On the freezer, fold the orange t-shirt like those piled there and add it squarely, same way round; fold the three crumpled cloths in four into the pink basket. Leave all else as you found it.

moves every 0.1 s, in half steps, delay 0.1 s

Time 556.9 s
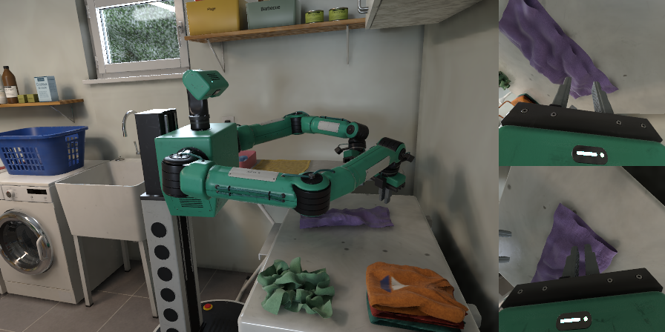C515 R614617539508594533553525419011e534580466 L599612570489588454583533544037e554563673

R510516538506534511500 L501520484500470520500
R511518540507532513497 L501520482499468518500
R511516540508532511500 L500520480499468518500
R510516541508532511497 L500520483499470518497
R510516538506534511500 L500520483500470520500
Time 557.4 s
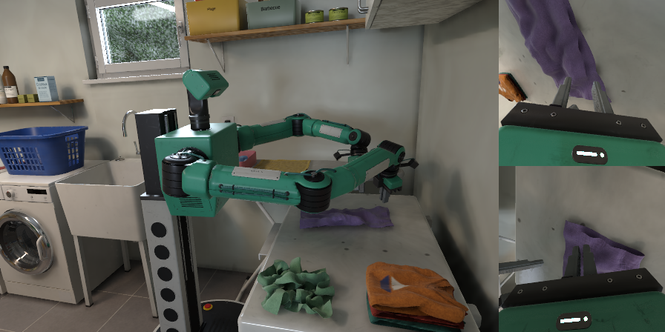C515 R617622549508593537523534409003e537581475 L600618566487586450561547564037e555565672

R511516540506534511495 L501520482500470520496
R511516540507532513500 L501520482500470517500e507504487
R511516540508532511500 L501520484500470517500
R511516540508534511500 L500518483499470518500
R511516537506532511500 L500518483499472518500
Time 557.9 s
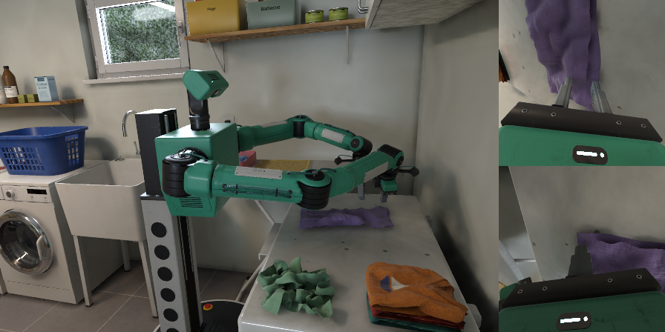C515 R621627560509591540491541409000e539583486 L601624562486583446532555577033e557566669

R506518523504520507500 L499520487500482511500
R499520507 L499518493
R497522497 L497516492500498500500
R497520497 L497516492
R497520500 L496518493
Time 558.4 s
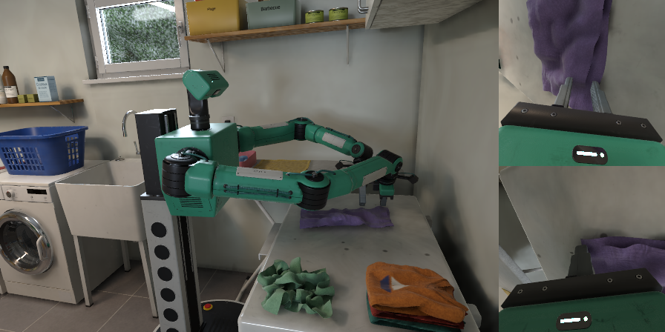C515 R623632564510591541478542412000e539586491 L601629559486582444519558580033e558569668

R497520500 L496516496
R496512499 L496510496
hold
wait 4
L500500497
hold
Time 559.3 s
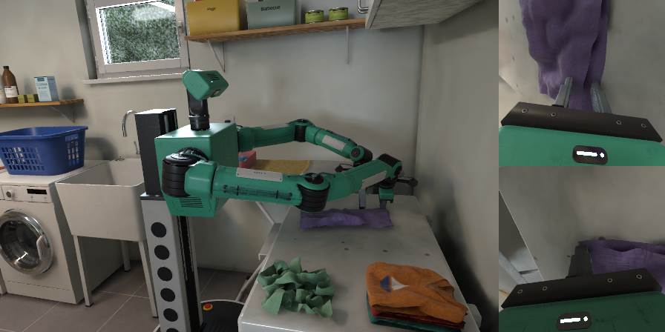C515 R623635564510590541479543412000e539588491 L601632559487582444519558579033e558571667

hold
hold
L496500493
L493500487
Re500504508 L492500483e507496484
L493500484
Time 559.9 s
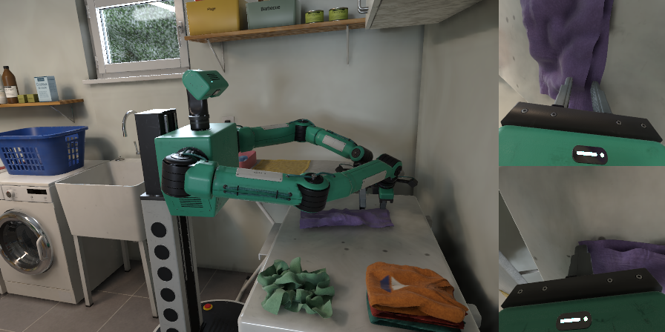C515 R623635564510590541479543412000e539588491 L601632557487582444519558579033e559571666

L493500484
L493500484
L492500483
L492500483
hold
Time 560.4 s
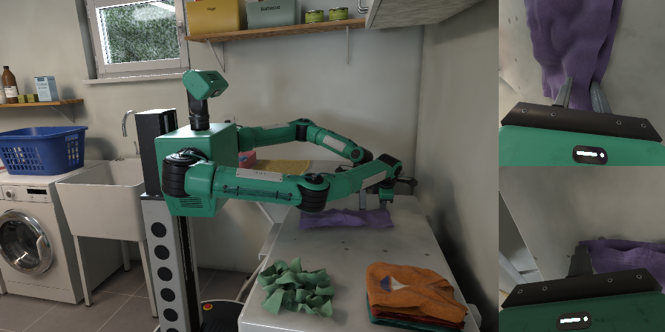C515 R623635564510590541479543412000e538588491 L600632554487582444519557580033e560570664

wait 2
L496498496
hold
L494496492
L494498489500500500493
hold
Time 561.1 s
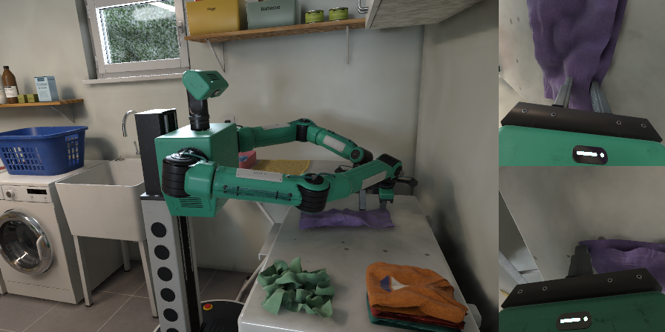C515 R623635564510590542479543412000e538588491 L599632552487582444519558579033e560570663

L497500494501502499488
L497502497
L497502500501502499492
L497504500
L499504501501500501497
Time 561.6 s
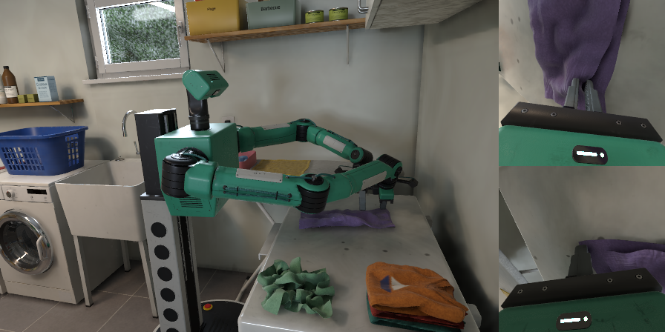C515 R623635564510590542479543412000e538588491 L599632552487582444519558579012e560570663

L499504501
L499504501501500501497
L497502500501502499500
L497502500
hold
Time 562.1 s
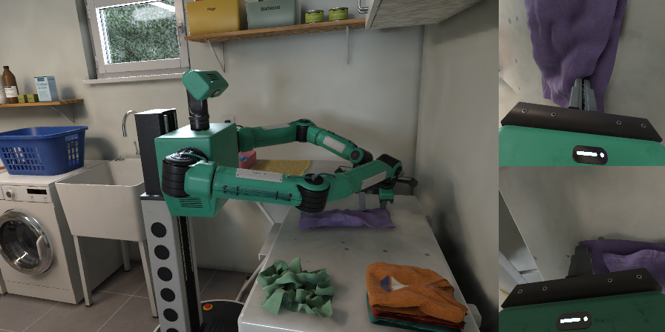C515 R623635564510590542479543412000e538588491 L599633553487582444519558580002e560570663

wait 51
L500494503
L501488507
L503484511
L503484514
L504488516
